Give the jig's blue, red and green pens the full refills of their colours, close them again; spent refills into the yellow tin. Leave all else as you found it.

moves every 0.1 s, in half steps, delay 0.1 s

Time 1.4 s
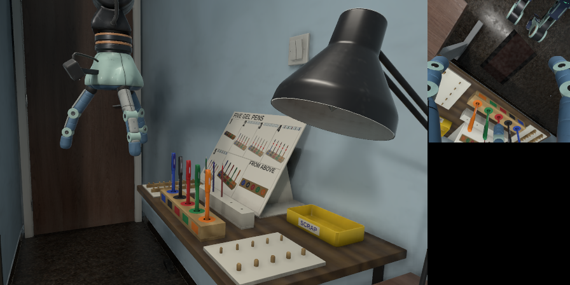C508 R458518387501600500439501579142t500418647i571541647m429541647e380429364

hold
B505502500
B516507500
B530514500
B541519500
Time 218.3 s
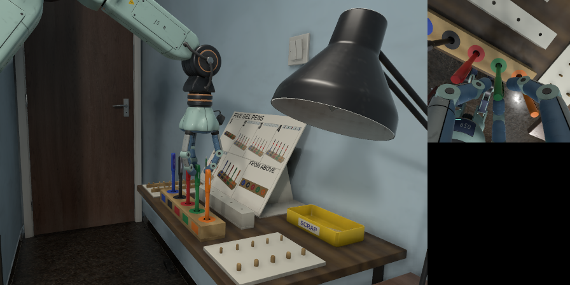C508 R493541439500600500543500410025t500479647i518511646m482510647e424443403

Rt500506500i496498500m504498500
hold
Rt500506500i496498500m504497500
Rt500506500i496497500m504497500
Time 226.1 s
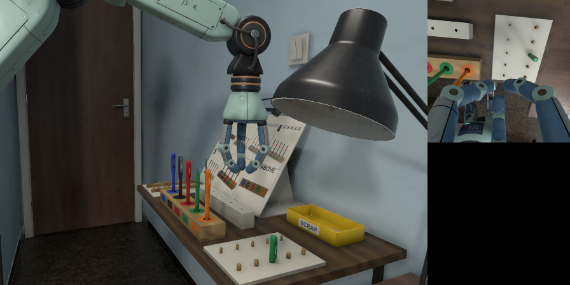C508 R514532412500600499498499400016t500484647i514508646m486508647e433446396

R420506598501532502500
R430506587501528502500
R446504567501522502500
R467502542501512502500
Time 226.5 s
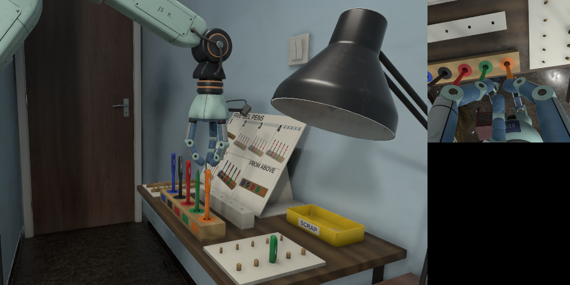C508 R495533436500600500473500404016t500484646i514508646m486508647e422441401

R486502519501506502500
R498500504
hold
hold
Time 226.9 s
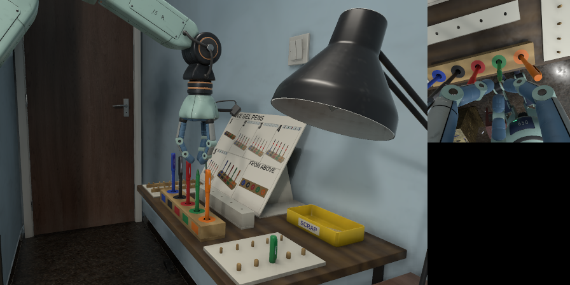C508 R493534439499600500469500405016t500484646i514508646m486508647e422441402

R501524497
R501546494
R501548497
R499540498
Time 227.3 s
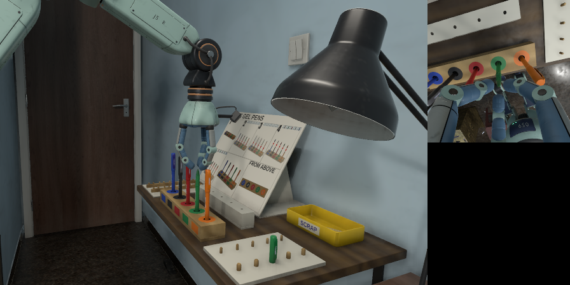C508 R493540439499600500469500405016t500484646i514508646m486508647e424443403

R500524500
R500508500
hold
Rt500505500i496498500m505497500
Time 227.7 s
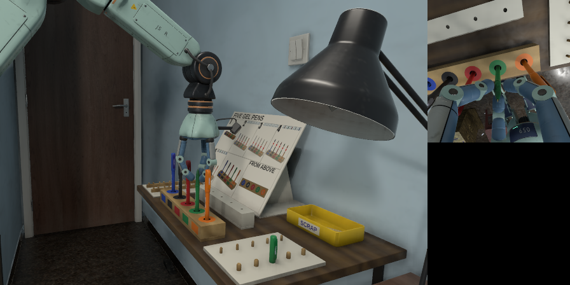C508 R493544439499600500469500405016t500484646i514508646m486508647e425443403

hold
Rt500505500i496498500m505497500
Rt500501500i495498500m506497499
Rt500499500i496498500m501500499
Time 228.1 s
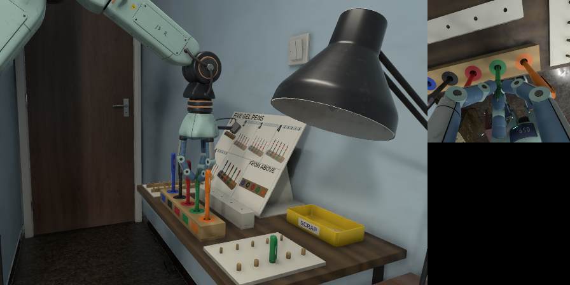C508 R493544439499600500469500405008t500488647i511506647m490506647e425443403

Ri495497500
Rt500505498i496497497m506496497
Rt500511495i491494493m513492493
Rt500512494i489494492m515491491
Rm514491492
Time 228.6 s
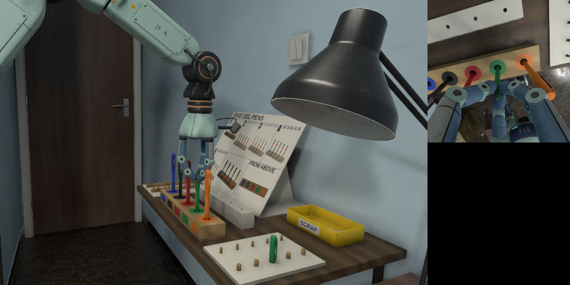C508 R493544439499600500469500405004t500488647i507504646m492505647e425443403

R501500497m513491492
R502500496t500508496i493495495m510493494
Rt500503499i497498499m503498498
Rt500499500i501501500m499501500
Rt500497500i503502500m497502500
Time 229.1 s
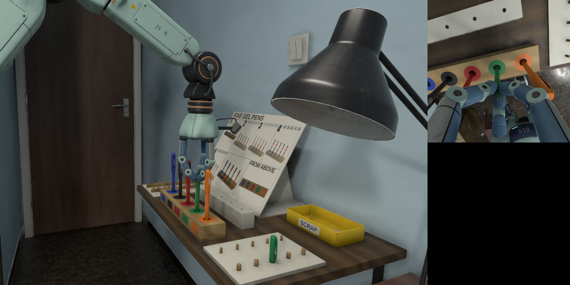C508 R493544438499600500469500405005t500488647i508505646m492505647e425443403

Rt500496500i504502500m497502500
hold
Rt500499500i503501500m497502500
Ri502501500
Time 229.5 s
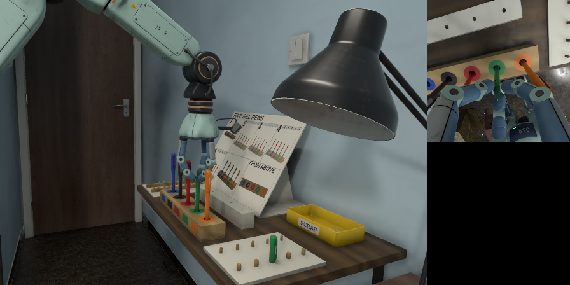C508 R493544438499600500469500405013t500484647i511507646m489507647e425443403

Rm498501500
R498500501m499500500
R498500504t500505500i497498501m505496500
hold
Rt500505500i496497500
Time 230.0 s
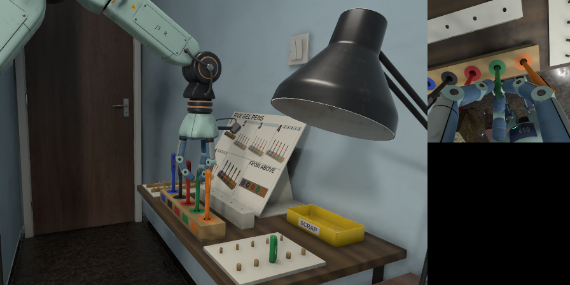C508 R493544439499600500469500405013t500485647i512507647m487508647e425443403

Rt500506499i495497499m506497499
R500500500500498500500t500503498i496497497m505497497
R500500500500484500500t500508495i489494493m511494493
R500500500500468500500t500513492i483490488m517490488
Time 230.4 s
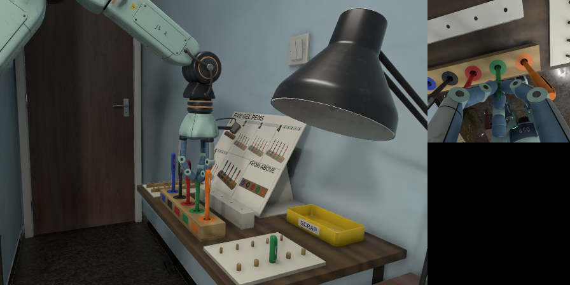C508 R493544439499600500470500405006t500489647i510506647m491505648e425443403

R500500500502454499500t500514492i482489488m518490487
R500498500502440499500i484489489m517490488
R500498500500420500500i485489490
R500498500500410500500
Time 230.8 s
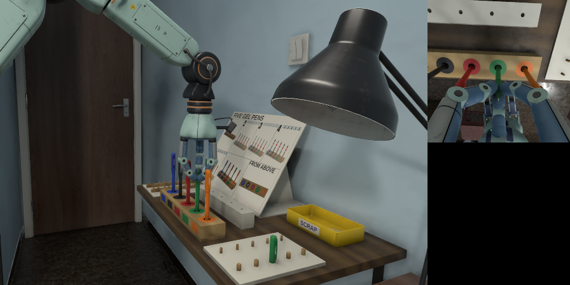C508 R493544439500600500504500400003t500489646i507506646m492504646e425443403

R500498500500440500500i486489490
R500498500500480500500
hold
hold
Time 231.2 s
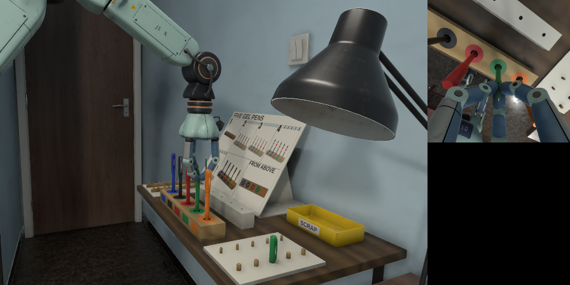C508 R493544439499600500546500411003t500489646i508506646m493505646e425443403

hold
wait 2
R500496500
Rt500514492i486488490m516489489
hold
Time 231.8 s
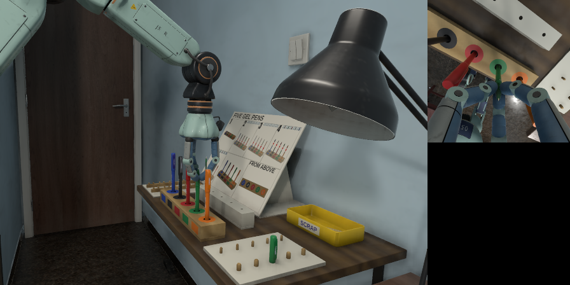C508 R493544439499600500545500411003t500489646i508506646m493505646e425443403

hold
R500498500502454499500t500513493i487489491m515490490
R500498500502408499500m514490490
R500496500500394500500t500512494i488489492m513490491
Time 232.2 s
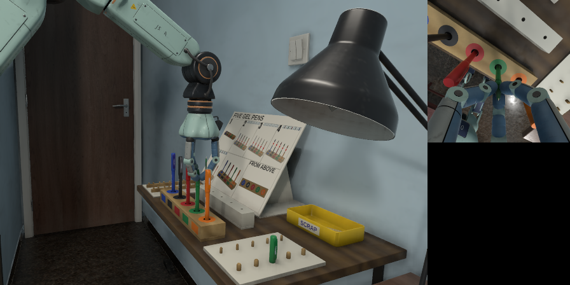C508 R493544439500600500558500418003t500489646i508505646m493504646e425443403

R500496500500392500500i488490492
R499498498500394500500
R499498498500394500500i489490492m512491492
R500498500501392502500
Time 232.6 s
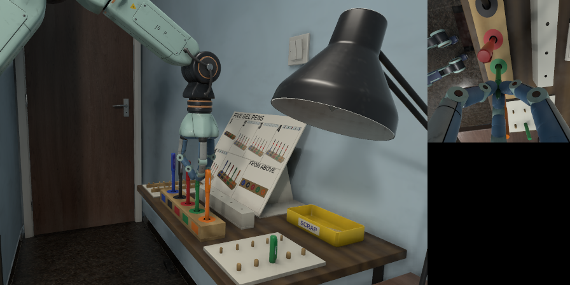C508 R493544439500600499599500485004t500489647i509505646m493504646e424443403

R500498500501394502500
R500498500502392499500
R500498500502394499500t500512494m511491492
R499498498500392500500
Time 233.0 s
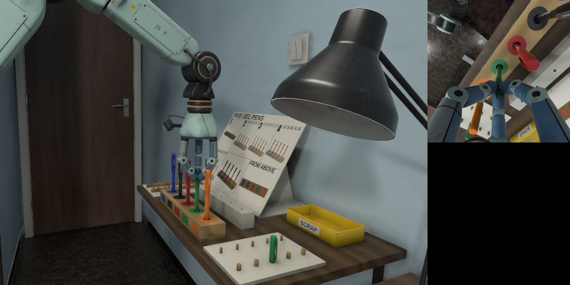C508 R493544439500600500572500570004t500489647i509505646m493504646e424443403

R499498498500392500500
R500498500500392500500
R500498500500394500500
R500498500500394500500
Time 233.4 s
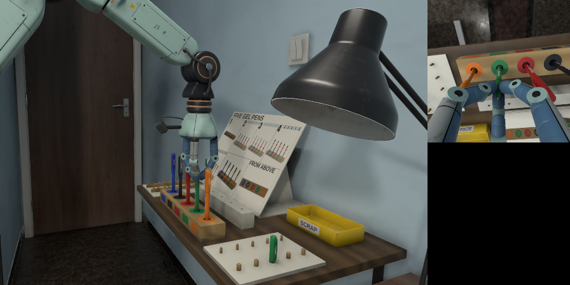C508 R493544439500600500508500600004t500489647i509505646m492504646e424443403

R500498500500392500500
R500498500502392499500
R500498500502394499500
R501498497500396500500i490491493m510491493
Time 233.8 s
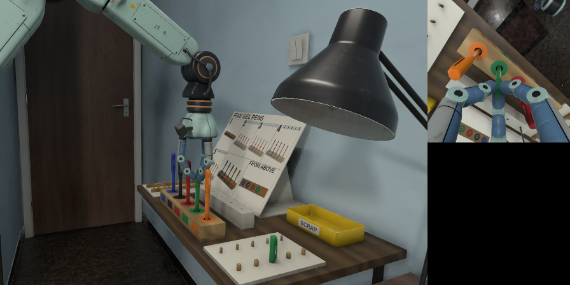C508 R493544439500600500432500573004t500489647i509504646m493504646e424443403

R502498499500392500500
R500498500502392499500
R500498500502400499500
R500498500500440500500
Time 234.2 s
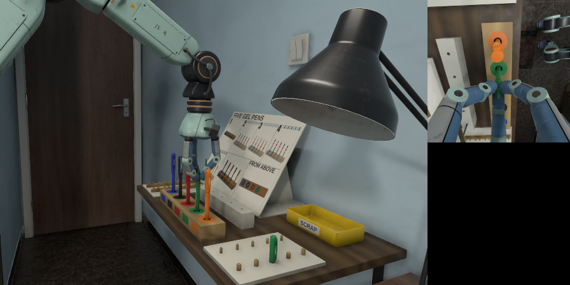C508 R493544439500600501400500501004t500489647i509504646m492504646e424443403

R500498500500480500500
hold
hold
Rt500510495i492493495m508493495
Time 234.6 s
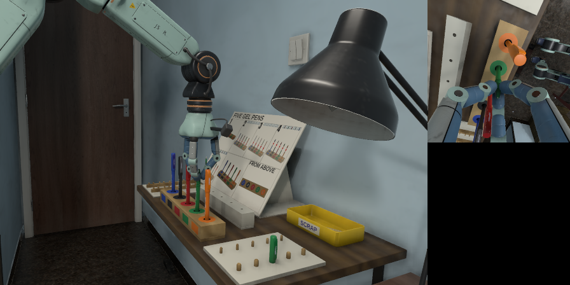C508 R493544439500600501404500474004t500489647i509504646m492504646e424443403

Rt500503498i497498498m503498498
Rt500499500i501501500m499501500
Rt500497500i503502500m497501500
Rt500496500i504502500m496502500
hold
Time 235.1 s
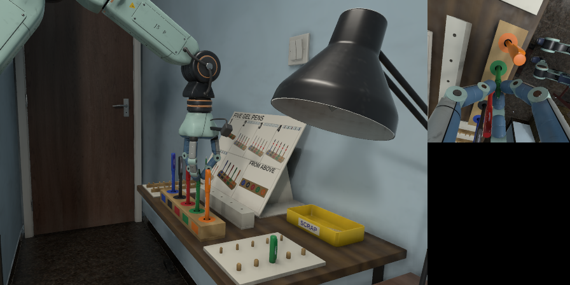C508 R493544439500600501403500474008t500486647i510506647m491505647e424443403

Rm497502500
Ri501501500m498502500
R500500500500508500500
R500500500500546500500t500501500
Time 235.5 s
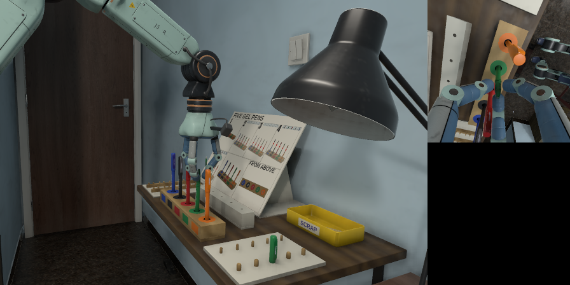C508 R493544439500600501403500474015t500483647i513507647m487507647e424443403

R500500500498586501500
R500500500498604501500
R500500500500608500500
R500500500500608500500
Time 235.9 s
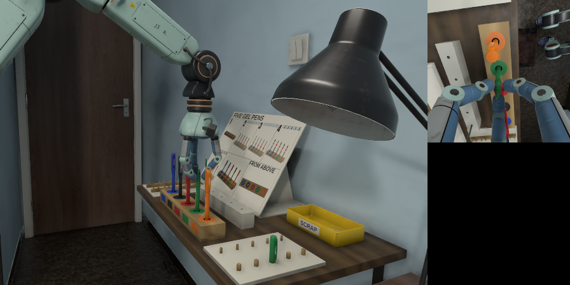C508 R493544439500600500404500528015t500484647i514508647m487508647e424443403

R500500500498610501500
R500500500498608501500
R500500500498608501500
R500500500500606500500
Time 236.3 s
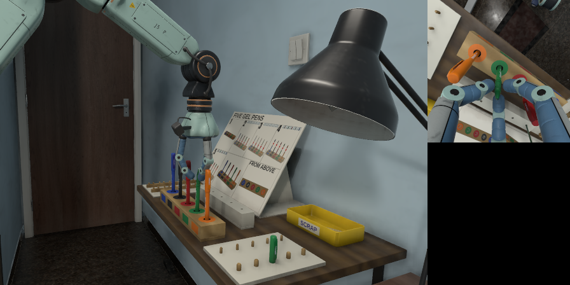C508 R493544439500600500457500590015t500484647i514508647m487508647e424443403

R500500500500608500500
R500500500498608501500
R500500500498610501500
R500500500500606500500
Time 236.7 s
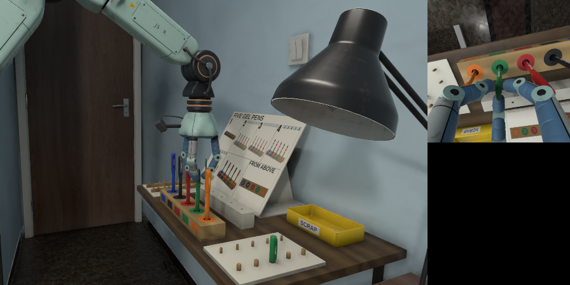C508 R493544439500600500537500593015t500484647i514508647m487508647e424443403

R500500500500606500500
R500500500500608500500
R500500500498608501500
R500500500498610501500
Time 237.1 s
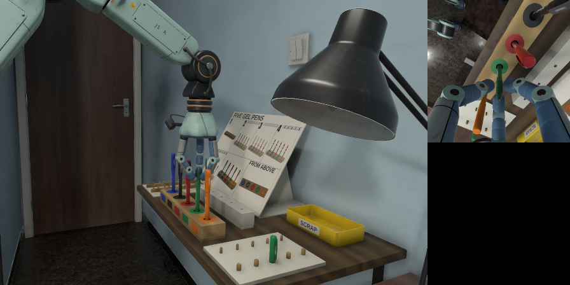C508 R493544439500600500593500537015t500484647i514508647m487508647e424443403

R500500500500608500500
R500500500499608498500
R500500500499608498500
R500500500500608500500
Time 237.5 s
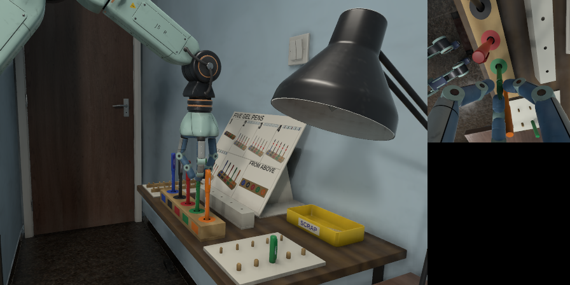C508 R493544439500600500590500456015t500484647i514508647m487508647e424443403

R500500500500608500500
R500500500498608501500
R500500500498606501500
R500500500500608500500
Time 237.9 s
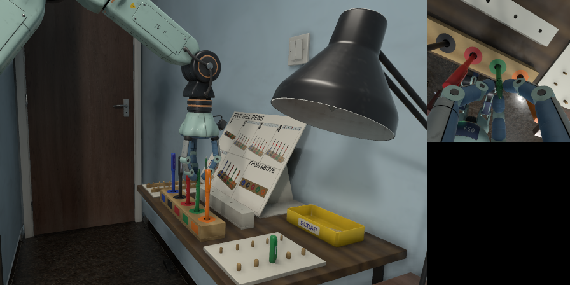C508 R493544439499600500518500402015t500484647i514508647m487508647e425443403

R500500500500608500500
R500500500500606500500
R500500500498600501500t500506500i496498500m504498500
R500500500498562501500
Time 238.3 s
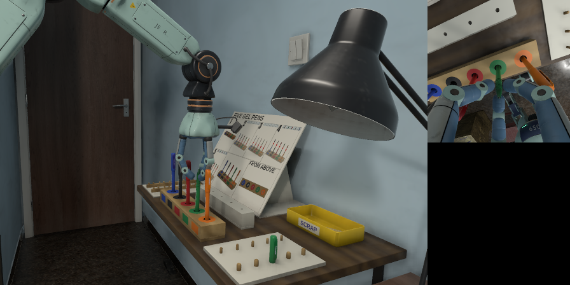C508 R493544439500600501448500414015t500484647i514508647m487508647e424443403

R500500500499522498500t500506500i496497500m504497500
Rt500500499i495497500m505497500
R499500498500492500500i499500500m505497500
R500500500500454500500t500506497i495498497m504498497
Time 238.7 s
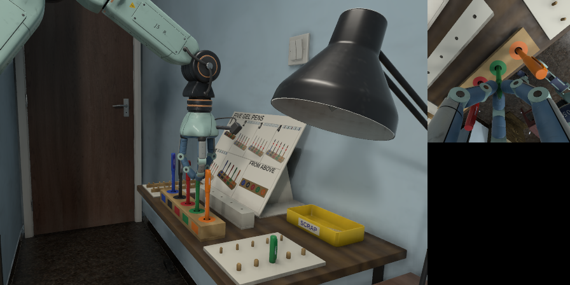C508 R493544439500600500427500432007t500489648i510506647m490505647e424443403

R500500500500412500500t500511496i491495494m508496494
R500500500500394500500t500513495i487492492m512494492
R500500500500392500500t500512494i486491491m514493491
R500500500503392501500i486490491
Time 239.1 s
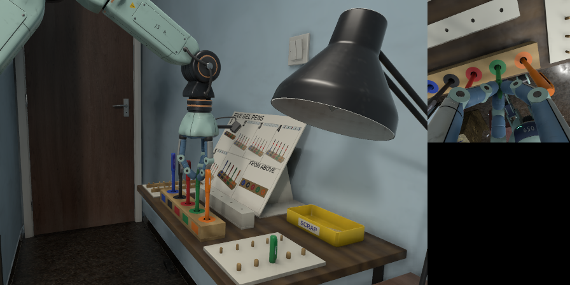C508 R493544439500600500474500404004t500491647i509506647m491504646e424443403

R500500500503390501500
R502500499500392500500t500510495i487490491m513494492
R500500500500392500500
R500500500500392500500
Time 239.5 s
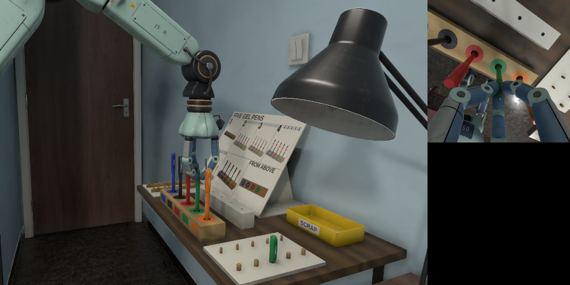C508 R493544439500600500553500415003t500492646i509506647m491504646e424443403

R500500500500394500500
R500500500500392500500
R500500500503390501500
R500500500503392501500
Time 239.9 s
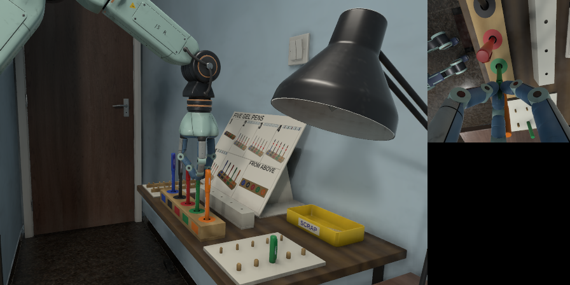C508 R493544439500600499600500492003t500491646i509506647m491504646e424443403

R500500500500392500500i487489491m514495492
R500500500500392500500
R500500500500392500500
R500500500500392500500
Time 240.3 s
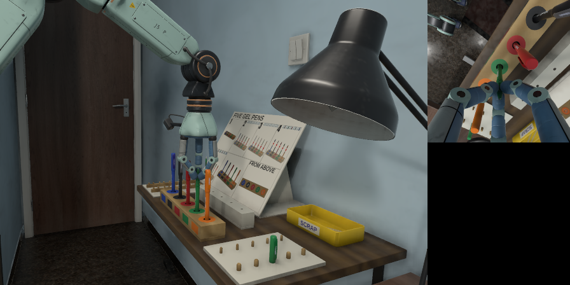C508 R493544439500600500580500560003t500491647i510506647m492505646e424443403

R500500500500392500500
R500500500500394500500
R500500500502394499500
R500500500502392499500
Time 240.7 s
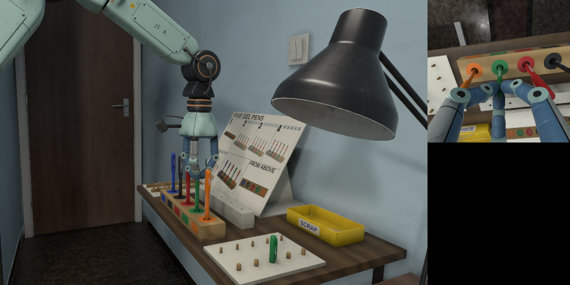C508 R493544439500600500510500599003t500491647i510506647m492505646e424443403

R500500500500392500500
R500500500500392500500
R500500500500392500500
R499500498500392500500
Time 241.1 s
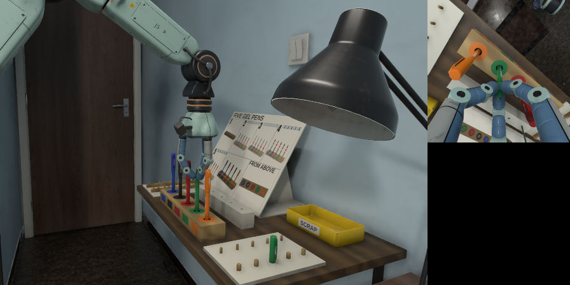C508 R493544439500600500434500575003t500491647i510506647m492505646e424443403

R500500500502392499500
R500500500502392499500
R500500500500398500500
R500500500500440500500
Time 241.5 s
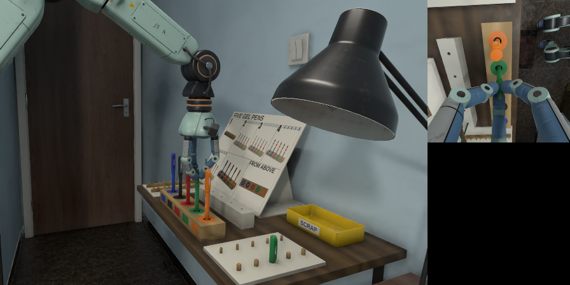C508 R493543439500600500400500492003t500491647i510505647m492505646e424443403

R502500499500478500500
hold
hold
hold
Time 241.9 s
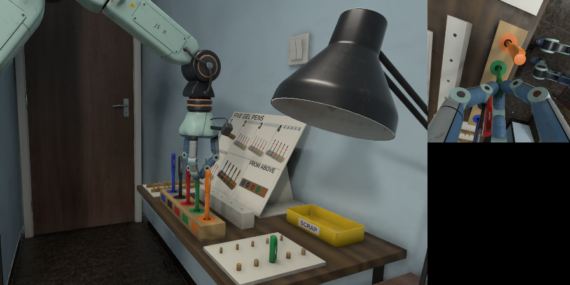C508 R493543439500600500404500473003t500491647i510505647m492505646e424443403

Ri485490490m513496493
hold
R499502498
hold
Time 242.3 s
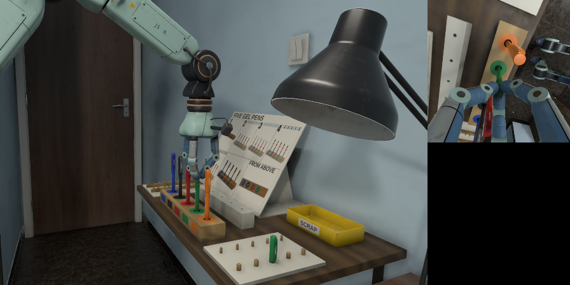C508 R493543439500600500403500474003t500491646i510506647m492505646e424443403

hold
hold
Rt500505498i492495496m507497497
Rt500499500i499500500m501500500
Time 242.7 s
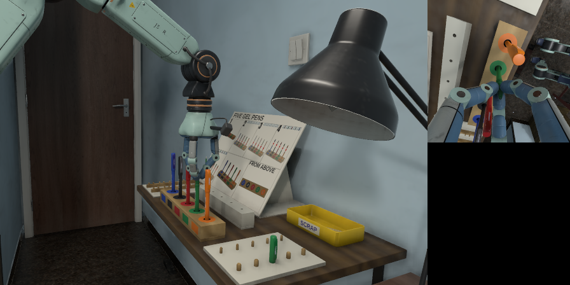C508 R493544439500600500403500474003t500491646i510506647m492505646e424443403

Rt500498500i502501500m498501500
Rt500496500i504502500m497502500
Rt500494499i504502499m495503499
Rm495503500
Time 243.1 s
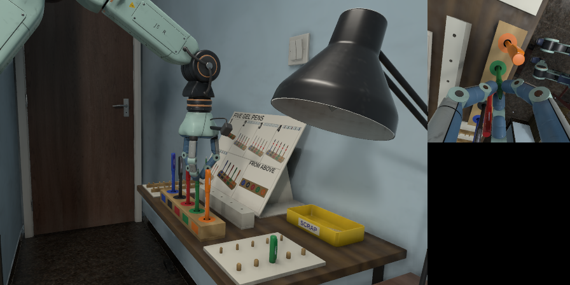C508 R493544439500600500403500474008t500489647i512507647m490506646e424443403

Rt500497500i501501500m497501500
hold
R501500502500524500500
R501500502500568500500
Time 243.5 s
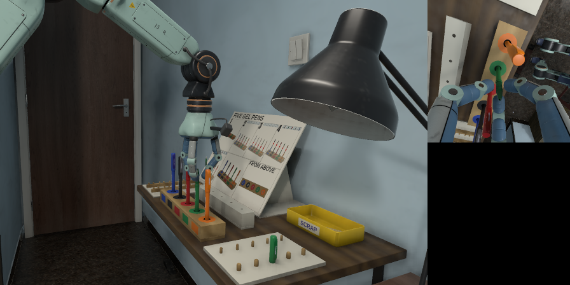C508 R493544438500600500403500474017t500484646i514508647m486508646e424443403

R500500500500598500500
R500500500500606500500
R500500500500608500500
R500500500498606501500
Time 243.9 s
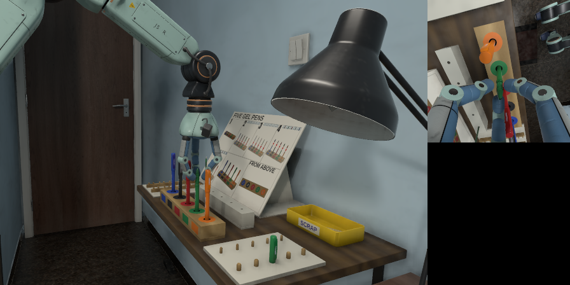C508 R493544439500600500408500538017t500484647i514509647m486508646e424443403

R500500500498608501500
R500500500500608500500
R500500500500606500500
R500500500498608501500
